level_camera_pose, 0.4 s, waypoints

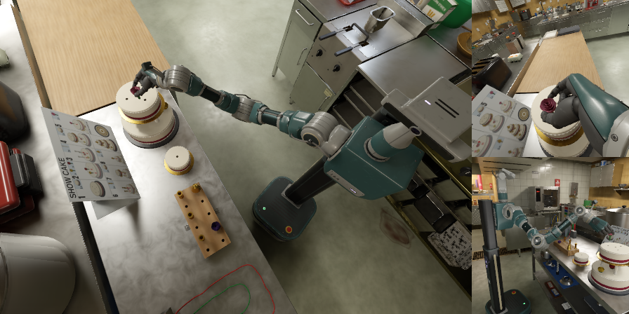R -330 688 575, -71 64 -27, -36 0 93, 17, tips 15 25 125, 15 68 126, 6 45 67, -10 41 59, -22 40 54. Base. Camera 1822, 7 91 40, 100 -8 0
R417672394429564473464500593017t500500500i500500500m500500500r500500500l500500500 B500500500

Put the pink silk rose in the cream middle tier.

R411674402427564476469500595002t500505499i500495499
